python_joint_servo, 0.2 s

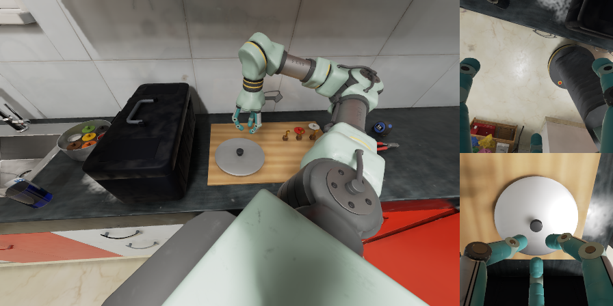R joints 103 86 -87 121 -127 129 64, 335 -447 180, 0 1 -100, -26 96 1, 28, tips 0 -22 147, 19 11 147, -19 11 146. L joints 135 22 -113 62 -103 136 -104, 521 191 435, 0 0 -100, 0 -100 0, 142, tips 0 82 147, 71 -41 147, -71 -41 147. Torso joints 352. Base. Head -48 48. Camera 78 -61 545, 45 -50 -75, -74 -67 0
right.servo_j([1.798, 1.502, -1.518, 2.104, -2.220, 2.250, 1.117])
right.gripper.move(0.028)
right.move_thumb(0.000, -0.022, 0.147)
right.move_index(0.019, 0.011, 0.147)
right.move_middle(-0.019, 0.011, 0.146)
left.servo_j([2.363, 0.390, -1.972, 1.081, -1.790, 2.367, -1.816])
left.gripper.move(0.142)
left.move_thumb(0.000, 0.082, 0.147)
left.move_index(0.071, -0.041, 0.147)
left.move_middle(-0.071, -0.041, 0.147)
torso.move(0.352)
base.move(0.000, 0.000, 0.000)
head.move(-0.836, 0.837)

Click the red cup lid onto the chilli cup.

right.servo_j([1.766, 1.645, -1.521, 1.988, -2.297, 2.254, 0.847])
left.servo_j([2.363, 0.389, -1.972, 1.080, -1.791, 2.367, -1.817])
